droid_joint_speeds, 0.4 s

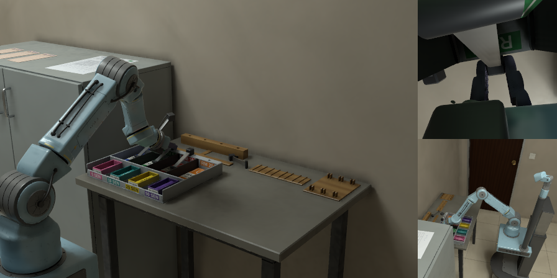R joints 0 50 23 97 -150 41 -54, 747 148 61, 86 0 -51, 0 100 0, 20. Torso joints 445. Base. Camera -616 -1133 724, 73 60 -32, 63 -78 -1

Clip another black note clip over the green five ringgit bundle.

[0.00, -0.02, 0.00, 0.01, 0.02, 0.00, 0.00, 1.00, 0.001, 0.000, 0.000, 0.000]
